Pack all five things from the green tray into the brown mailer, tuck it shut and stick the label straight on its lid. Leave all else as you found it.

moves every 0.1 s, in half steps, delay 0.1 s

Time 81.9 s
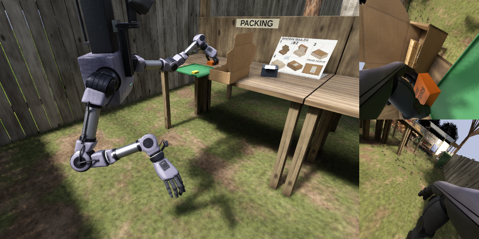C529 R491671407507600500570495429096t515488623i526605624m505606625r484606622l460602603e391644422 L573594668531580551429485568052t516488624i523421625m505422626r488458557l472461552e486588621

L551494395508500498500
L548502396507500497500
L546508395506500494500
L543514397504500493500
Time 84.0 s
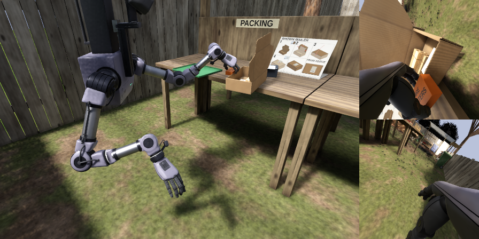C529 R491671407507600500570495429096t515488623i526605624m505606625r484606622l460602603e391644422 L597599610538573557422492562053t515491625i523421625m505426625r488457555l472459551e498604582

L502562497m500505500
L503560495t501483499i500503500m500505500
L500560496
hold
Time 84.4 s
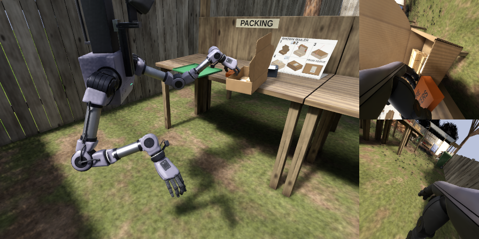C529 R492671408507600500570495429096t515488623i526605624m505606625r484606622l460602603e391644422 L599602609540572557421495562055t514498624i523423625m505432619r488457555l472459551e496607581

hold
hold
hold
Lt501483500m500500504
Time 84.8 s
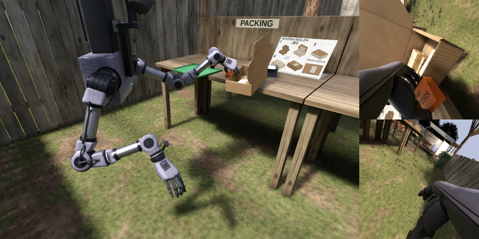C529 R492671408507600500570495429096t515488623i526605624m505606625r484606622l460602603e391644422 L598603608540572557421495562055t514499624i523424625m505433618r488457555l472459551e496608581

Lt500494501m500500502
L499544506t500501500m500500501
L499516509i500499500m500498502
L499482513i500498500
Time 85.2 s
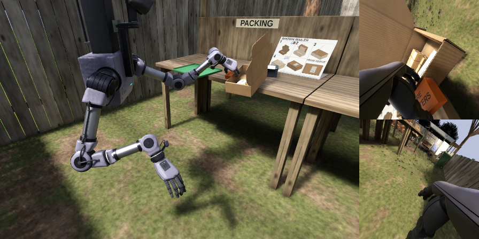C529 R491671407507600500570495429096t515488623i526605624m505606625r484606622l460602603e391644422 L598604607539573556422494562059t515503624i523424625m505435614r488457555l472459551e497607580

L502446515499498506500t500494501i500501500m500489511r501503510l501503508
L500424516496496502500t501490501i500504500m500493508r500503509l501503507
L483446529486482503500t501491500i501493500m500487504r500502508l501502506
L461482549475468503500m500489501l500500503
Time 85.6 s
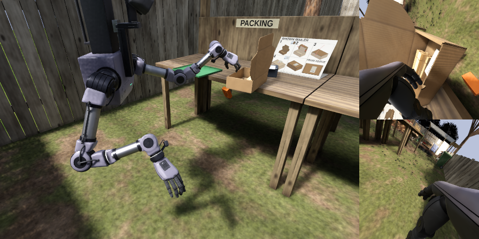C529 R492670407507600500570495429096t515488623i526605624m505606625r484606622l460602603e391644422 L597592611533577555418494558055t515493625i523424625m505424625r489460564l473463558e500598582

L449504563470462503500
L443510568468460502500r500500501
L439512571468456502500
L435514570468456502500
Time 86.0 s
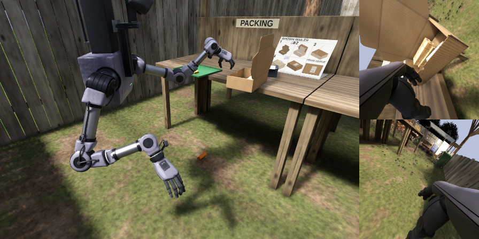C529 R491671407507600500570495429096t515488623i526605624m505606625r484606622l460602603e391644422 L585594625517589543405503531060t516491624i524416625m505415625r489460566l473462560e496601594

L427516575469456500500
L422520579472456500500
L418524584474456501500
L413526588476456502500
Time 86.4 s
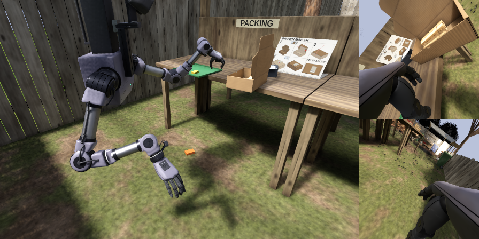C529 R491671407507600500570495429096t515488623i526605624m505606625r484606622l460602603e391644422 L568598642505596526400506498060t516491624i524416625m505415625r489460566l473462560e486607611

L413526588478456501500
L412526589480456502500
L414522589482454503500
L416516590483452501500
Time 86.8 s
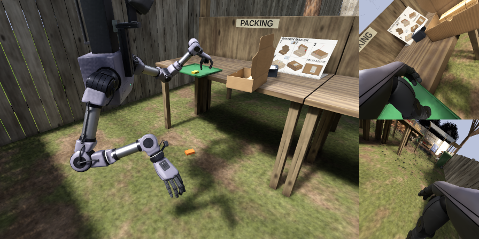C529 R491671407507600500570495429096t515488623i526605624m505606625r484606622l460602603e391644422 L549604660497599512406501465060t516491624i524416625m505415625r489460566l473462560e467607631

L424506588486450501500
L435496578487454499500
L453494556489462498500
L470494535494474499500
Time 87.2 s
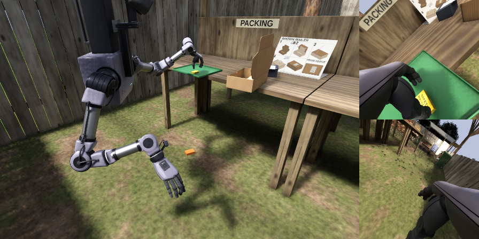C529 R491671408507600500570495429096t515488623i526605624m505606625r484606622l460602603e391644422 L535604677495600501423497436060t516491624i524416625m505415625r489460566l473462560e451598645

L486498515498486499500
L497500505
hold
hold
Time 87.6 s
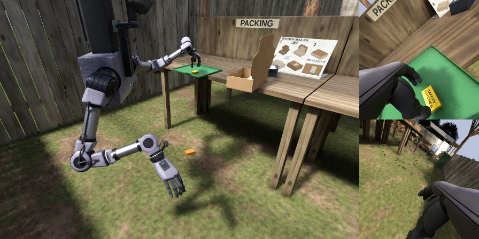C529 R491671407507600500570495429096t515488623i526605624m505606625r484606622l460602603e391644422 L534604679495600500427496431060t516491624i524416625m505415625r489460566l473462560e449597646

Lt499501500i500498500m500499500
L501500503t499505500i500495500m500496500
Lt500507500i501493500m500493500
hold
hold
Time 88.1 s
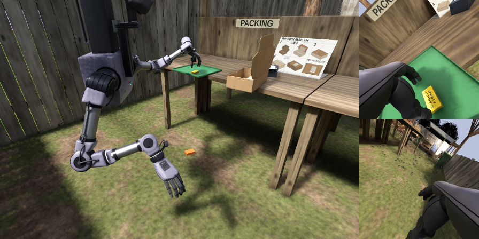C529 R491671407507600500570495429096t515488623i526605624m505606625r484606622l460602603e391644422 L534604679495600500427496431073t515497624i524410625m505409625r489460566l473462560e449597646

Lt500501500
L500504500
L498520499
L498536499
L497546498
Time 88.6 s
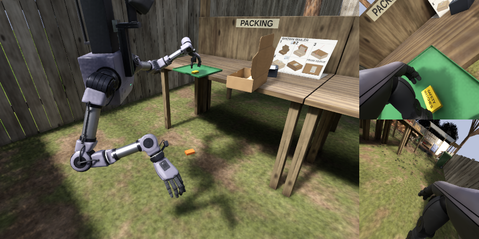C529 R491671407507600500570495429096t515488623i526605624m505606625r484606622l460602603e391644422 L534607679495600500427496431074t515498624i525409625m505408625r489460566l473462560e446597647

L497550501
L497548501
L497540501
L500524500
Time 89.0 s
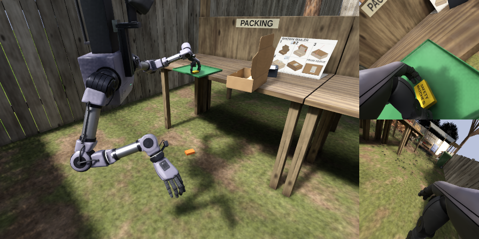C529 R491671407507600500570495429096t515488623i526605624m505606625r484606622l460602603e391644422 L533616679496600500427497431074t515498624i524410625m505409625r489460566l473462560e440595649

Lm500499501
L494522494i500496501
Li501494501
hold
